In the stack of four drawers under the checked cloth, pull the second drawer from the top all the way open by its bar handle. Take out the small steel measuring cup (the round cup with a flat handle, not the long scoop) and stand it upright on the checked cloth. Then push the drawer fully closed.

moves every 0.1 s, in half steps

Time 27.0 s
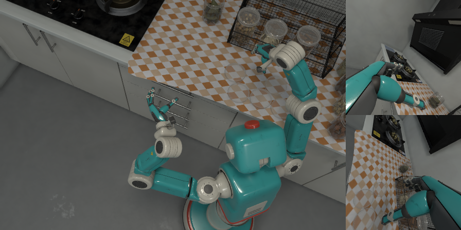C568 R580720382500600500464500593063t510492581i514569582m503570583r492570580l481569568e613725345 L506718350541504591591498459063t510508581i514431582m503430583r492430580l481431568e489763299

R503500498 L503498498
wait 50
L503514508497502507500t500499500i500501500m500501500r500501500
L503532515494502516500r500503500l500502501
L503550522491504523500t500489502i500506501m500504500
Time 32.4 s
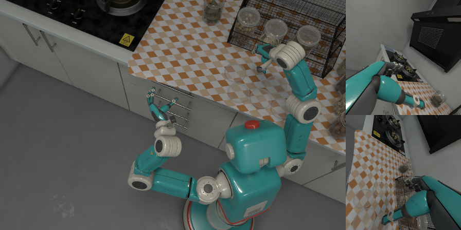C568 R580720382500600500464500593063t510492581i514569582m503570583r492570580l481569568e613725345 L506721352541508591591502459063t510507581i514432582m503431583r492431580l481432568e489765298

L503562529490506528500t500497501i500503501m500504500r500503500l500503501
L503570537488506532500t500493501i500504501m500502500r500502500
L504574538486506536500t500500499i500502500m500503500r500503500l500501501
L506578537486506536500t500490501i500505501m500503500r500503500l500501501
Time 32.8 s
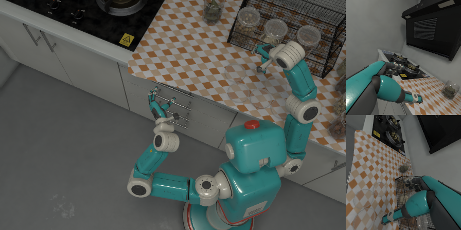C568 R580720382500600500464500593063t510492581i514569582m503570583r492570580l481569568e613725345 L506736359541525588587519454055t510500583i514436583m503434583r492434580l481435569e488773294

L505580535486506536500t500500499i500502499m500504500r500504500l500503502
L504578534486508536500t500491500i500504500m500503500
L504578531486508536500t500502499i500500499m500503500r500503500l500503501
L506578530488508535500t500495500i500502500m500503500r500502500
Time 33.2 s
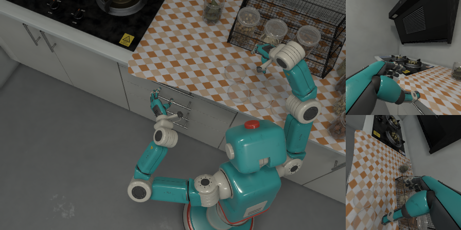C568 R580720382500600500464500593063t510492581i514569582m503570583r492570580l481569568e613725345 L506753366537544582577535447045t510494583i514440583m503439583r492438580l481438571e488778291

L506578530488510535500t501487499i500508500m500507500r500503500l500503501
L508578529488510535500t500497500i500501500m500501500e503518505
L508578526488510535500t500491499i500506500m500504500r500504500l500503501
L507576524489510537500t499508500i500499500m500501500
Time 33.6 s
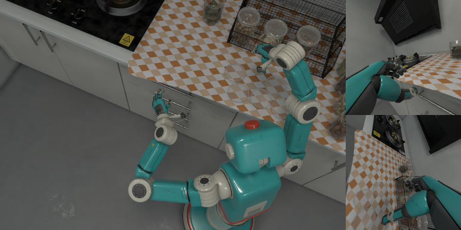C568 R580720382500600500464500593063t510492581i514569582m503570583r492570580l481569568e613725345 L507771373529560575562548438035t510488582i514444583m503442583r492441580l481441572e489782291

L509576523489512537500t500505500i500501500m500503500r500503500l500502500
L507576522489514534500t500506500r500502500l500502500
L508576519489514534500t500500499i500499500m499500500r500503500l500503500
L510574518489514534500t500492499i500502500m500501500
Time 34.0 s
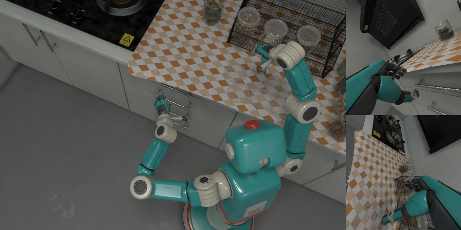C568 R580720382500600500464500593063t510492581i514569582m503570583r492570580l481569568e613725345 L508787377519571568542556429038t510492582i514445583m503445583r492445580l482444572e490787292

L510574518490516536500t500498500i500503500m500502500r500502500l500502500
L511574516492516534500t500491499i500504499m500504499
L512574514492516534500t500502501i500502500m500502500r500501500l500501500
L512574514491518533500t500502500m500501500r500501500
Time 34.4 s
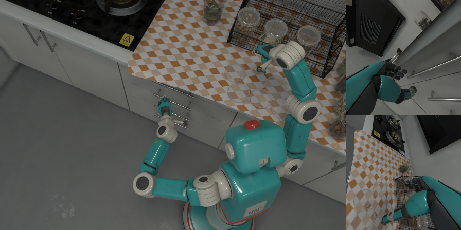C568 R580720382500600500464500593063t510492581i514569582m503570583r492570580l481569568e613725345 L510804381507579561518559422028t510486582i514448583m502448582r492447580l482446572e492792295

L512574514491520533500
L514574510493520532500
L513572508494520531500t500501500
L513568508494522531500
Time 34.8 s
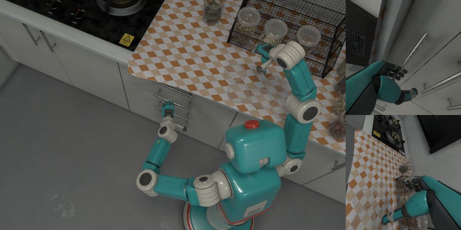C568 R580720382500600500464500593063t510492581i514569582m503570583r492570580l481569568e613725345 L512820384497582556493556418032t510490582i514448583m503448583r492447580l481446572e495797298

L512562507495520528500
L511554505497516524500
L509546503498514521500
L509538503497512517500
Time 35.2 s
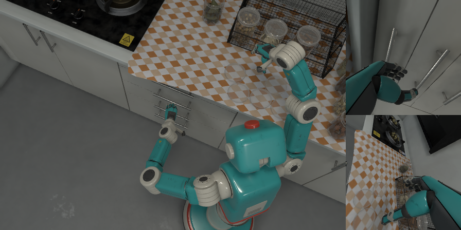C568 R580720382500600500464500593063t510492581i514569582m503570583r492570580l481569568e613725345 L513832385489583555472550418032t510490582i514448583m503448583r492447580l481446572e498800301

L508528502496510512500
L504514499497506507500
L502504499499502503500
hold
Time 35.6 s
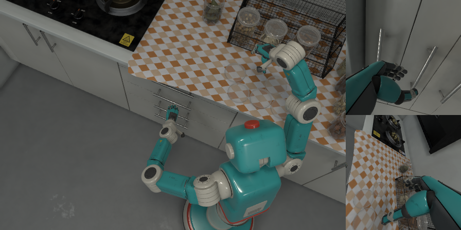C568 R580720382500600500464500593063t510492581i514569582m503570583r492570580l481569568e613725345 L514836386486583554465547419032t510490582i514448583m503448583r492447580l481446572e498801303

hold
hold
hold
hold
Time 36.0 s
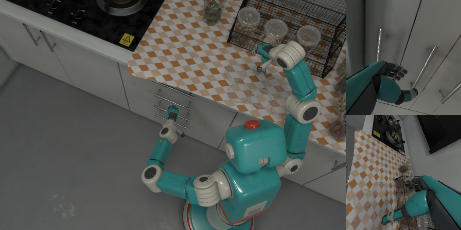C568 R580720382500600500464500593063t510492581i514569582m503570583r492570580l481569568e613725345 L514836386486583554465547419032t510490582i514448583m503448583r492447580l481446572e498801303

L502496496
hold
hold
hold
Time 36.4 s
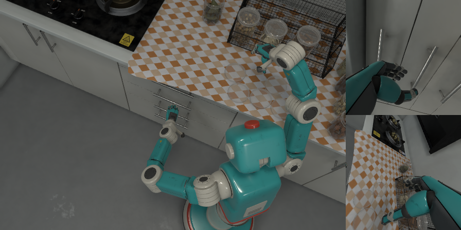C568 R580720382500600500464500593063t510492581i514569582m503570583r492570580l481569568e613725345 L514836385486583554465547419032t510490582i514448583m503448583r492447580l481446572e498801302

hold
hold
L508508512
L514518524
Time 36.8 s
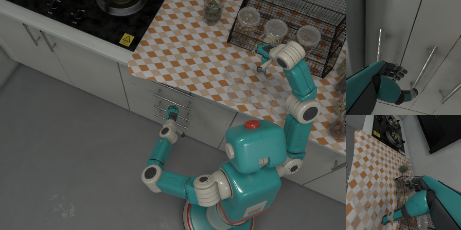C568 R580720382500600500464500593063t510492581i514569582m503570583r492570580l481569568e613725345 L515836386486583554465547419032t510490582i514448583m503448583r492447580l481446572e499801303

L519528535
L523530540
L522530539500502500500
L518530534
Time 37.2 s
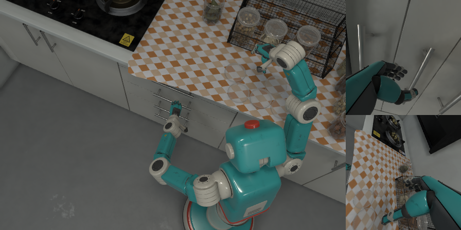C568 R580720382500600500464500593063t510492581i514569582m503570583r492570580l481569568e613725345 L519843395487583554465547419032t510490582i514448583m503448583r492447580l481446572e506805312

L515528529
L514526524
L511522519
L509516513
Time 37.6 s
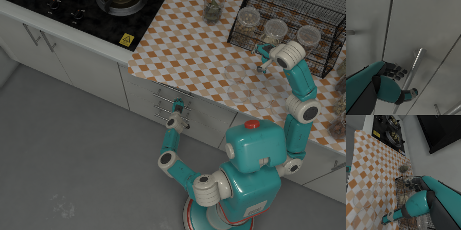C568 R580720382500600500464500593063t510492581i514569582m503570583r492570580l481569568e613725345 L521849401487583554465547419032t510490582i514448583m503448583r492447580l481446572e514807319

L506508505
hold
hold
Lt500495500i500506500m500505500r500505500l500505500
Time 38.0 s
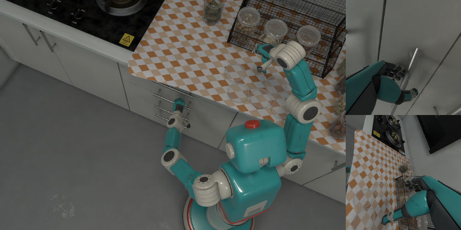C568 R581720382500600500464500593063t510492581i514569582m503570583r492570580l481569568e613725344 L522850402487583554464547419032t510490582i514448583m503448583r492447580l481446572e516807320

hold
Li500507499m500505500r500505500l500505500
Lt500496500i500507499m500505500r500505500l500505500
Lt500496500i500506500m500505500r500505500l500505500
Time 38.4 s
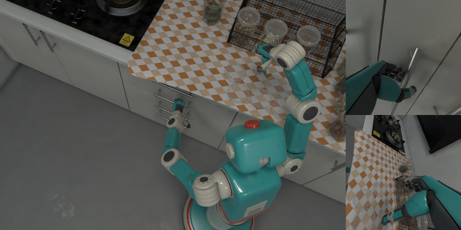C568 R581720382500600500464500593063t510492581i514569582m503570583r492570580l481569568e613725345 L522850402487583554465547419021t510485582i514456583m503454583r492453580l481452572e516807320

Lt500496500m500505500r500505500l500505500
Lt500496500i500504500m500505500r500505500l500505500
Lt500496500i500506500m500505500r500505500l501505500
Lt500496500i500506500m500505500r500505500l501505500
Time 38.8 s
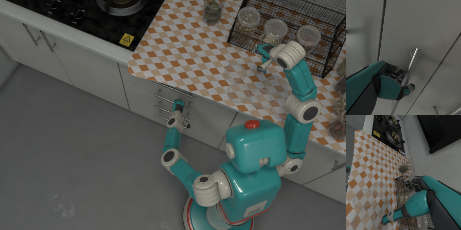C568 R580720382500600500464500593063t510492581i514569582m503570583r492570580l481569568e613725345 L522850402487583554465547419010t510481582i514462583m503460583r492459580l481458572e516807320

Lt500495500i500506500m500505500r500505500l500505500
Lt500495500i500504500m500502500r500500499l500505500
Lt500495500i500501499m500500499r500499499l500505500
Lt501492497i499508497m500503498r500503499l501506500
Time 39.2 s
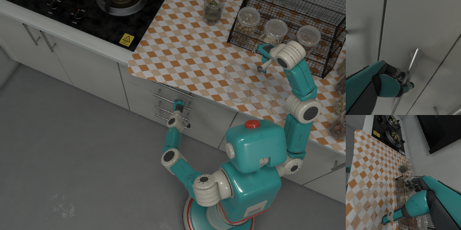C568 R581720382500600500464500593063t510492581i514569582m503570583r492570580l481569568e613725345 L522850402487583554464547419005t510477583i514463584m502462583r492460580l482464572e516807320

Lt502479490i498516493m501507497r500503499
Lt505469479i498523487m501511495r500504499
Lt505468478i498523487m501511495r501505498
L499496491l500501500
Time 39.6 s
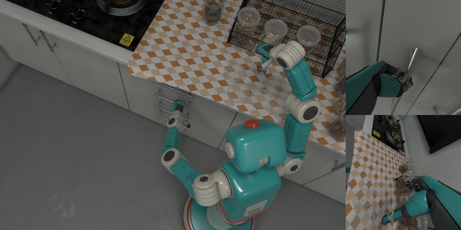C568 R581720383500600500464500593063t510492581i514569582m503570583r492570580l481569568e613725344 L522850402487583554464547419000t511474581i514467582m504465582r491461580l482469572e516807320

L493496478i498519489r501506498l500502499
L486494461l501502499
L475494439t504472480i498522487m497510494r501508497
L466494419
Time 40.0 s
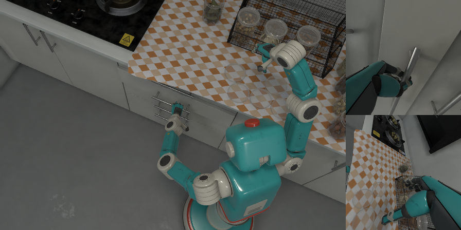C568 R581720383500600500464500593063t510492581i514569582m503570583r492570580l481569568e613725344 L519851396487583554464547419000t511473581i514465583m506465583r492460581l483470571e511809314

L460494403
L459494397
L456494394i498521488
L456494394
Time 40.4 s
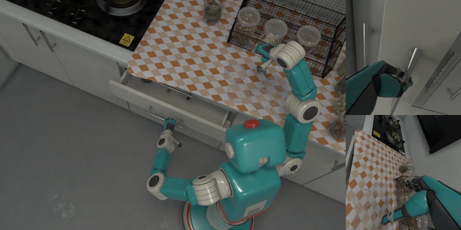C568 R580720382500600500464500593063t510492581i514569582m503570583r492570580l481569568e613725344 L511851376487583554465547419000t511474581i514466583m505466582r492461580l483471571e503809294

L456496394
L456496394
L456496394
L458496396
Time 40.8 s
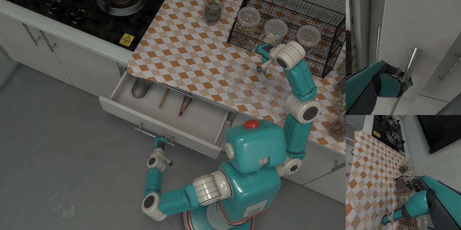C568 R580720382500600500464500593063t510492581i514569582m503570583r492570580l481569568e613725344 L502850358487583554465547419000t511474581i514466583m505466582r492461580l483471571e500804275

L458496396i498520488l502499500
L458496396
L458496396e512468443
L458496396
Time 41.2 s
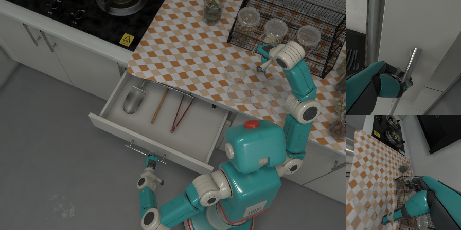C568 R580720382500600500464500593063t510492581i514569582m503570583r492570580l481569568e613725345 L492850334487583555464547419000t511474581i514467583m505466582r492461580l483471571e502797261

L460496399i498519489r500508496l502499500
L462496405
L466496414
L471496425
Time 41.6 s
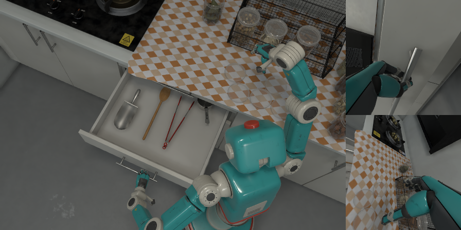C568 R580720382500600500464500593063t510492581i514569582m503570583r492570580l481569568e613725345 L484850315487583554464547419000t511474581i514467582m505466582r491461580l483471571e504792254

L476496437i498518490l502498500
L481496448
L486496461
L491494472m498510494l502497501
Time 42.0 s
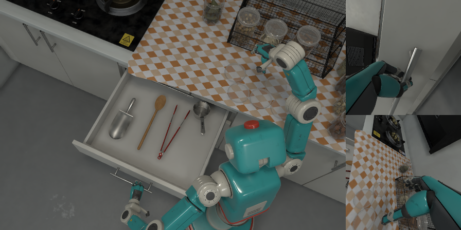C568 R580720382500600500464500593063t510492581i514569582m503570583r492570580l481569568e613725345 L479850304487583554464547419000t511474581i514467583m505466582r491461580l484470570e505791253

L496494483
Lt505471479i498521488m498509494r501504499l498497501
hold
hold
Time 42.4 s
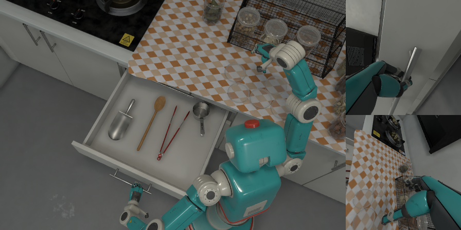C568 R580720382500600500464500593063t510492581i514569582m503570583r492570580l481569568e614725345 L479851303487583554464547420000t511473581i514465583m506464583r492459581l483467572e505791253

hold
hold
hold
hold
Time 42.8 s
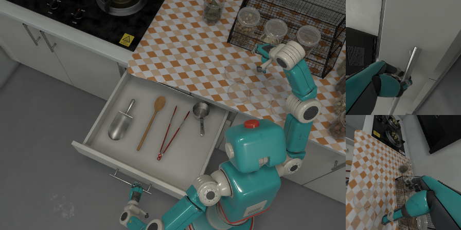C568 R580720382500600500464500593063t510492581i514569582m503570583r492570580l481569568e614725345 L478851303487583554464547419000t511473581i514464583m506464583r492459581l482466572e505791253

hold
hold
hold
hold
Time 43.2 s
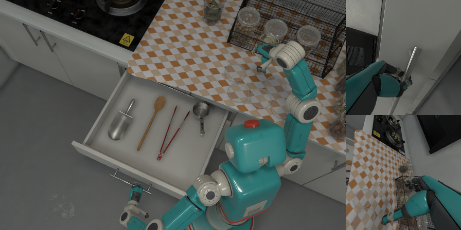C568 R580720382500600500464500593063t510492581i514569582m503570583r492570580l481569568e614725345 L478851303487583554464547419000t511472581i514464583m506464583r492459581l482466572e505791253

hold
hold
hold
hold
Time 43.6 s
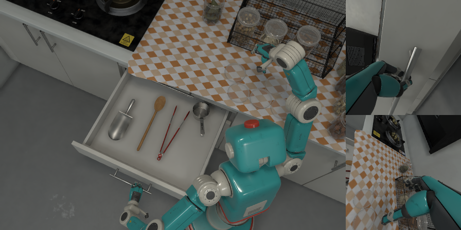C568 R580720382500600500464500593063t510492581i514569582m503570583r492570580l481569568e614725345 L478851303487583554464547419000t511472581i514464583m506464583r492459581l482466572e505791253

hold
hold
hold
hold
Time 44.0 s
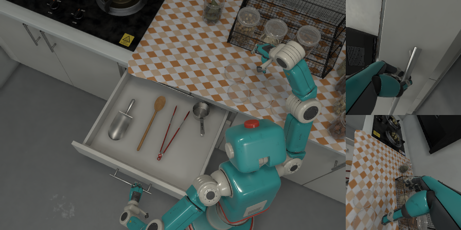C568 R580720382500600500464500593063t510492581i514569582m503570583r492570580l481569568e614725345 L478851303487583554464547419000t511472581i514464583m506464583r492459581l482466572e505791253

hold
hold
hold
hold
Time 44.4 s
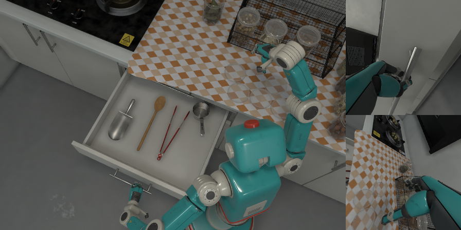C568 R580720382500600500464500593063t510492581i514569582m503570583r492570580l481569568e614725345 L478851303487583554464547419000t511472581i514464583m506464583r492459581l482466572e505791253

hold
hold
hold
hold
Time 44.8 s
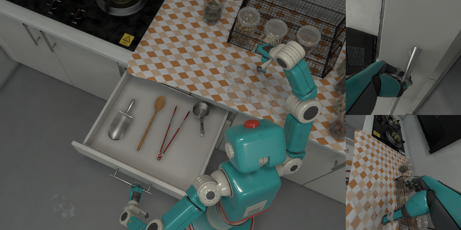C568 R580720382500600500464500593063t510492581i514569582m503570583r492570580l481569568e614725345 L478851303487583554464547419000t511472581i514464583m506464583r492459581l482466572e505791253

hold
hold
hold
hold
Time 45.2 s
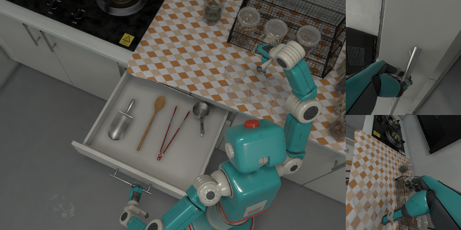C568 R580720382500600500464500593063t510492581i514569582m503570583r492570580l481569568e614725345 L478851303487583554464547419000t511472581i514464583m506464583r492459581l482466572e505791253

hold
hold
hold
hold
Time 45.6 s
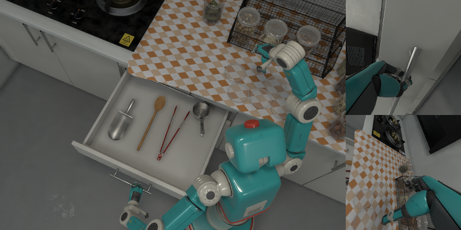C568 R580720382500600500464500593063t510492581i514569582m503570583r492570580l481569568e614725345 L478851303487583554464547419000t511472581i514464583m506464583r492459581l482466572e505791253

hold
hold
hold
hold
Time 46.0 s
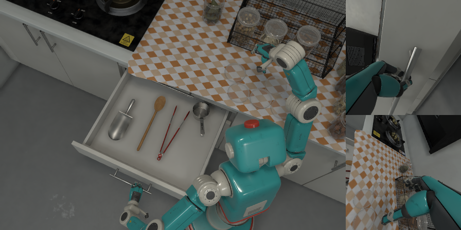C568 R580720382500600500464500593063t510492581i514569582m503570583r492570580l481569568e614725345 L478851303487583554464547419000t511472581i514464583m506464583r492459581l482466572e505791253

hold
hold
hold
hold
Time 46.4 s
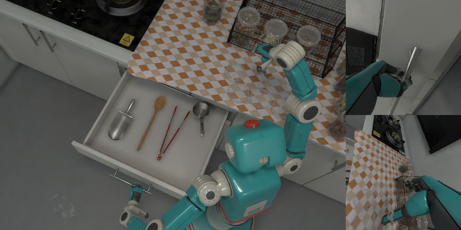C568 R580720382500600500464500593063t510492581i514569582m503570583r492570580l481569568e614725345 L478851303487583554464547419000t511472581i514464583m506464583r492459581l482466572e505791253

hold
hold
hold
hold
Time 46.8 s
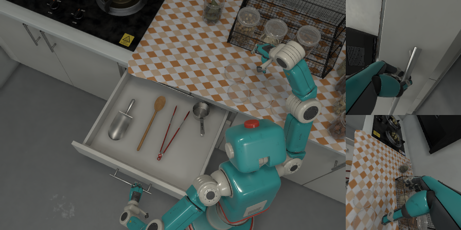C568 R580720382500600500464500593063t510492581i514569582m503570583r492570580l481569568e614725345 L478851303487583554464547419000t511472581i514464583m506464583r492459581l482466572e505791253

hold
hold
hold
hold
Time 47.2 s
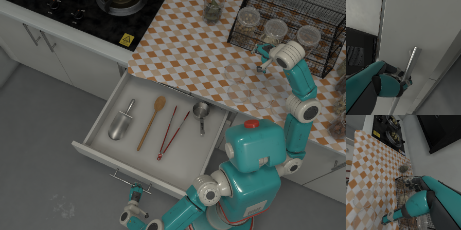C568 R580720382500600500464500593063t510492581i514569582m503570583r492570580l481569568e614725345 L478851303487583554464547419000t511472581i514464583m506464583r492459581l482466572e505791253

hold
hold
hold
hold
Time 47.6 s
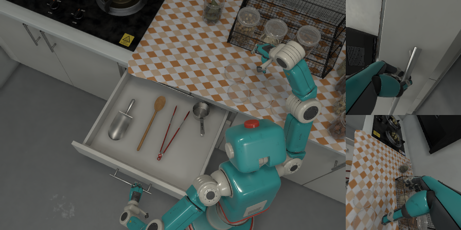C568 R580720382500600500464500593063t510492581i514569582m503570583r492570580l481569568e614725345 L478851303487583554464547419000t511472581i514464583m506464583r492459581l482466572e505791253

hold
hold
hold
hold
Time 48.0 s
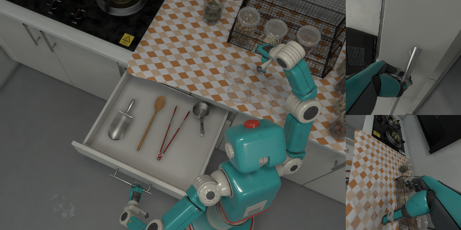C568 R580720382500600500464500593063t510492581i514569582m503570583r492570580l481569568e614725345 L478851303487583554464547419000t511472581i514464583m506464583r492459581l482466572e505791253

hold
hold
hold
hold
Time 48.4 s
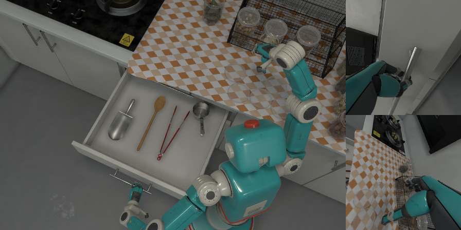C568 R580720382500600500464500593063t510492581i514569582m503570583r492570580l481569568e614725345 L478851303487583554464547419000t511472581i514464583m506464583r492459581l482466572e505791253

hold
hold
hold
hold
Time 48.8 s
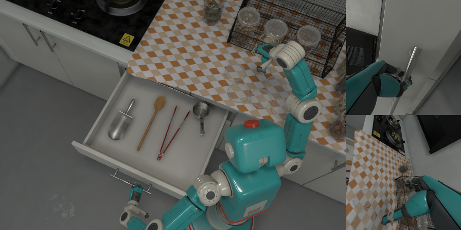C568 R580720382500600500464500593063t510492581i514569582m503570583r492570580l481569568e614725345 L478851303487583554464547419000t511472581i514464583m506464583r492459581l482466572e505791253

hold
hold
hold
hold
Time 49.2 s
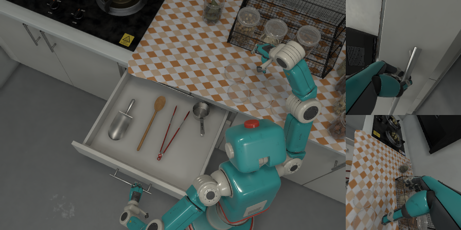C568 R580720382500600500464500593063t510492581i514569582m503570583r492570580l481569568e614725345 L478851303487583554464547419000t511472581i514464583m506464583r492459581l482466572e505791253

hold
hold
hold
hold
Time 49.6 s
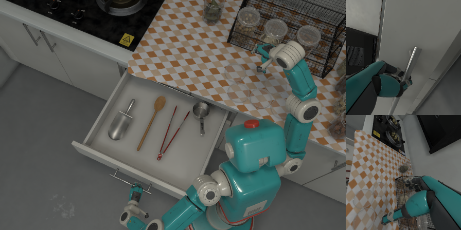C568 R580720382500600500464500593063t510492581i514569582m503570583r492570580l481569568e614725345 L478851303487583554464547419000t511472581i514464583m506464583r492459581l482466572e505791253

hold
hold
hold
hold
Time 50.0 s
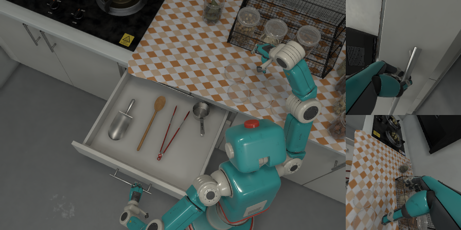C568 R580720382500600500464500593063t510492581i514569582m503570583r492570580l481569568e614725345 L478851303487583554464547419000t511472581i514464583m506464583r492459581l482466572e505791253

hold
hold
hold
hold
